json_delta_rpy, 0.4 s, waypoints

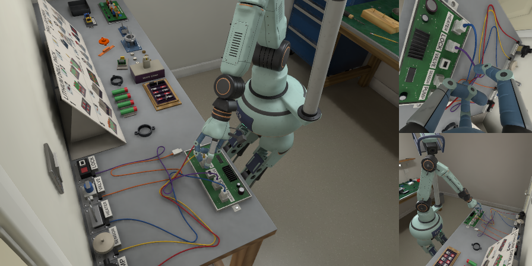R 379 277 104, 41 33 -85, 91 -11 40, 38, tips 0 29 103, 23 13 146, -23 13 146. Base. Camera 696 819 901, -32 -61 -73, -90 43 3

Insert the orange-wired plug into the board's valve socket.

{"arm": {"position": {"x": 46.6, "y": -90.7, "z": 0.5}, "rotation": {"roll": 7.2, "pitch": 24.6, "yaw": 6.6}, "thumb": {"thumb_x": 0.0, "thumb_y": -0.1, "thumb_z": -0.3}, "index": {"index_x": 0.3, "index_y": 0.2, "index_z": 0.1}, "middle": {"middle_x": 0.0, "middle_y": -0.1, "middle_z": 0.1}}, "base": {"forward": 0.0, "left": 0.1, "turn_left": 0.0}}
